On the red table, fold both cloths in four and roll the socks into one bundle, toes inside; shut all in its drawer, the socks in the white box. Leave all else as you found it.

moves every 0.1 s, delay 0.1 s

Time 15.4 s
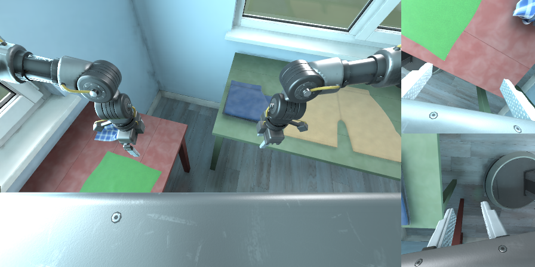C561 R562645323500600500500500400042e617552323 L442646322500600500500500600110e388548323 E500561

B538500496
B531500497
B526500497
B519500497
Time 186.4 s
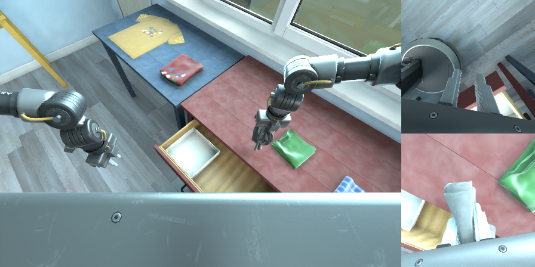C561 R560651335500600500600500492017e613553324 L411651308500600500504500600024e359554295 E500561

R436510492500518501500e445513524 L482493508501495500500
R436513492501519501500e442518520 L493497505
R436514491501520501500e444521515 L499500501
R438513490501520502500e443520510
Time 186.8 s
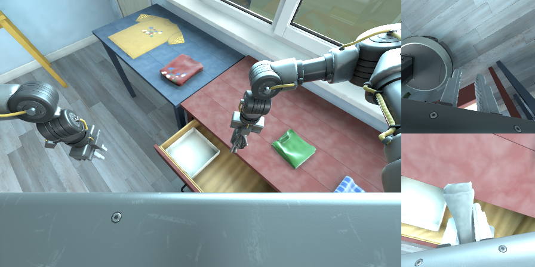C561 R537655332499600501595501469017e589560332 L407649310500600501500499600024e357552290 E500561

R437513490501521502500e441518507
R438514490501521501500 Le501497502
R441518491501520501500
R444525492500518501500
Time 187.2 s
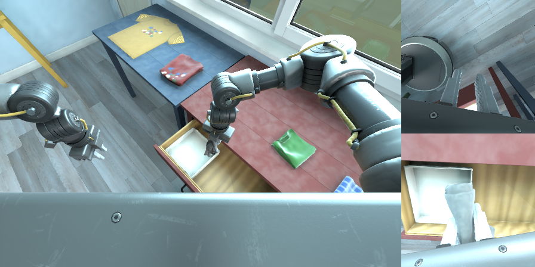C561 R511661328498600502582503443017e564568333 L407649310500600501500499600024e357551291 E500561

R458536494500514501500
R472546496501510501500
R487553499
R496555501501502501500
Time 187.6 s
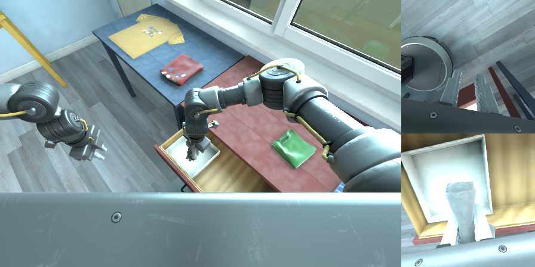C561 R495677325498600502571503430017e550582327 L407649310500600501500499600024e357551291 E500561

R498553504
R496549507
R491542511
R488534516
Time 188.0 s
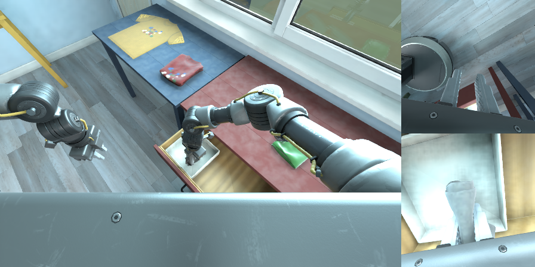C561 R493698327497600502570503429017e543595319 L406649310500600501500499600024e357551291 E500561

R485525519
R484518519e466514475
R490511513e476511481
R498505505
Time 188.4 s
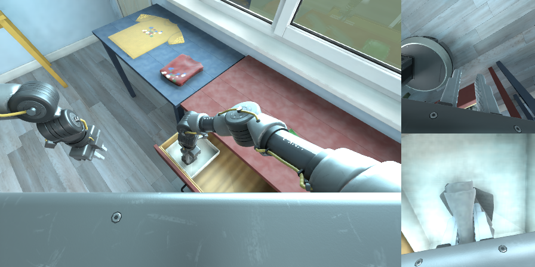C561 R486708334497600502570504429017e530600310 L407649310500600501500499600024e357551291 E500561

hold
hold
hold
hold
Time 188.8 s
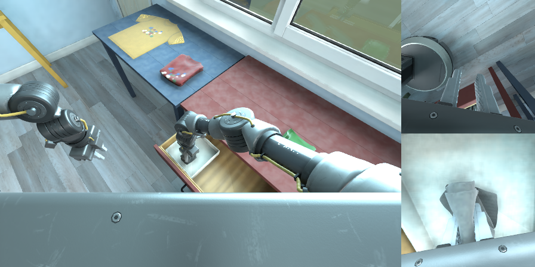C561 R485708334497600503571504429017e529600310 L406649310500600501500499600024e356551291 E500561

R502501501500501500540
R502501501500501500540
R502501501500500500540
R502502501500500500539
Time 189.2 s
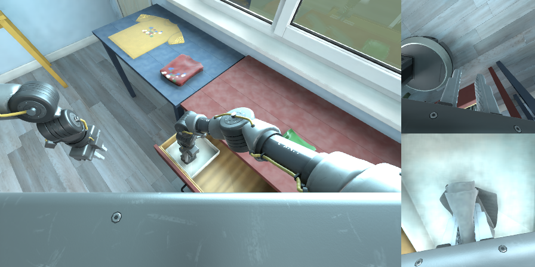C561 R486708335497600502570504429031e530600310 L407649310500600501500499600024e357551291 E500561

R501501501
hold
R501498500
R502484499
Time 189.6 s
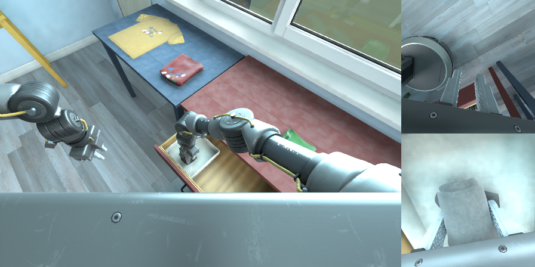C561 R486709335497600502570504429063e530600310 L407649310500600501500499600024e357551291 E500561

R502467499
R502455500
R502452498
R504449496499500499500
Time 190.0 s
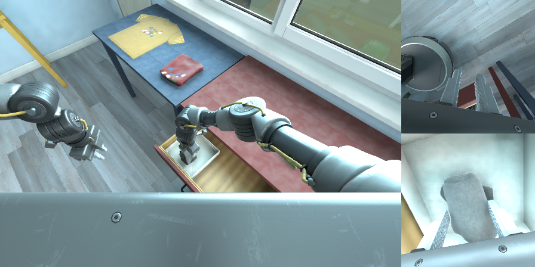C561 R486692334497600503570504429063e540592319 L407649310500600500500500600024e357551290 E500561

R506446493
R507443493499500498500e515467519
R508443492e509455520
R508442492498500499500e505443520
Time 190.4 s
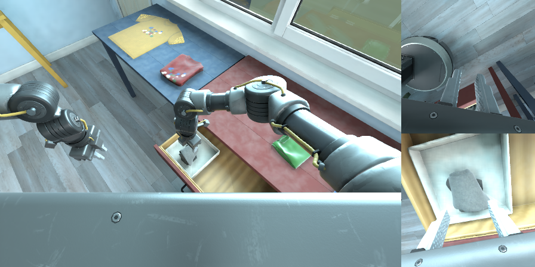C561 R489672332498600502570503429063e546578328 L407649310500600500500500600024e357551291 E500561

R508445492497500498500e503439516
R506464494e501458509
R503484497e499482503
hold
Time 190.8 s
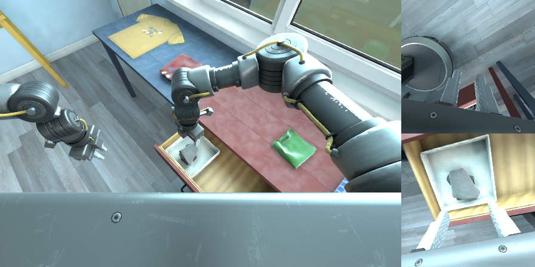C561 R492654329500600501570500429063e547561332 L407649310500600501500499600024e357551291 E500561

hold
hold
hold
B500500498
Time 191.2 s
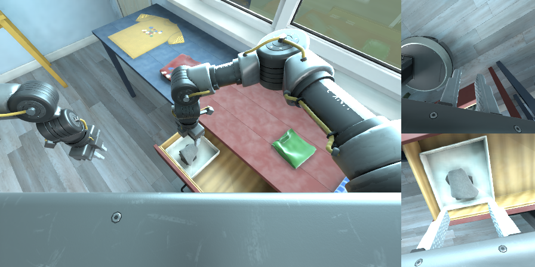C561 R491654329500600500570500429063e547561332 L407649310500600500500500600024e357551290 E500561

B500500490
B500500478
B500500466
L502499501 B500500456
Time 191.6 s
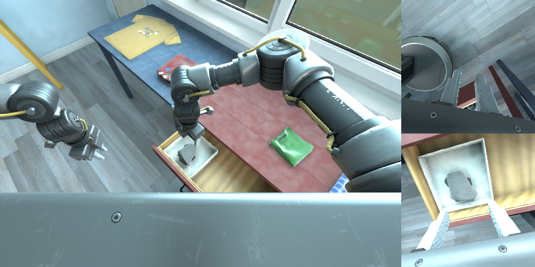C561 R492654329500600500570500429063e549561332 L407649310500600501500499600024e358551293 E500561

R502500500 L502499501 B500500446
B500500438
R501500500 L501500501 B499500432
R501500500 B499500427
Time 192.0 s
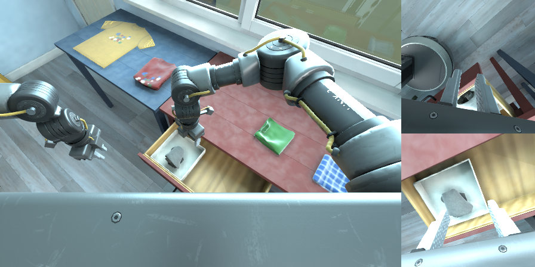C561 R492654329500600500570500429063e550561331 L407649310500600501500499600024e359551295 E500561

B499500424
B499500423
B499500425
B499500429
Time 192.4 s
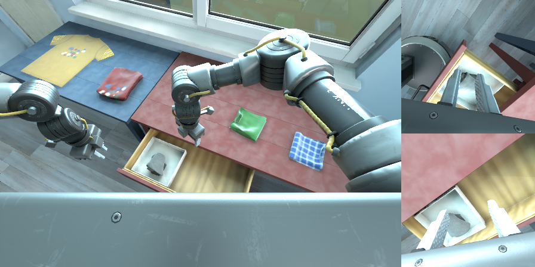C561 R492654329500600500570500429063e547561332 L407649310500600500500500600024e357551291 E500561

B499500433
B499500441
B499500450
L500500499 B499499461
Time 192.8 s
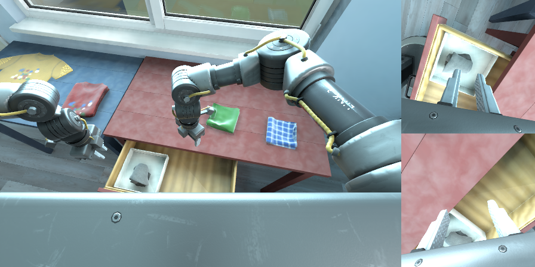C561 R492654329500600500570500429063e548561331 L407649310500600500500500600024e358551293 E500561

B499499470
L499500498 B499499482
R498500499
hold
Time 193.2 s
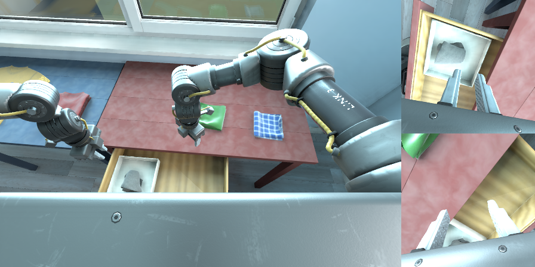C561 R492654329500600500570500429063e547561332 L407649310500600500500500600024e356551291 E500561

hold
hold
L500499500
hold
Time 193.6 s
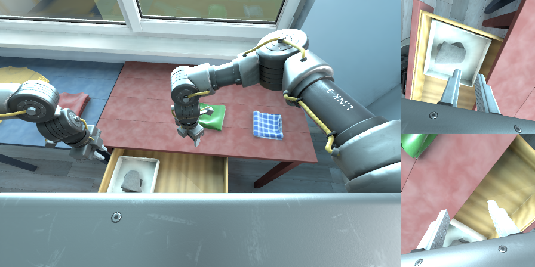C561 R491654329500600500570500429063e547561332 L407649310500600501500499600024e357551291 E500561

hold
hold
R510500508500508501500 L524502516500502499507 B500500500
R521501517499516503503 L548503532500503497514
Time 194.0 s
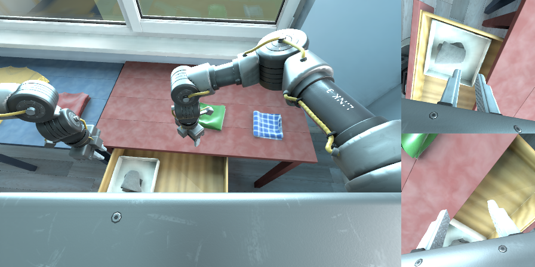C561 R494654332499600500565501424063e549561333 L413650315502600501501499600025e360551295 E500561

R529502523499519504500 L562504542499504497500
R530502523499519504503 L563504542499504497513e548504549
R527500521499520503500 L560504540500505497500e551503544
R524499520499520503500 L557503538500504496507e552505538
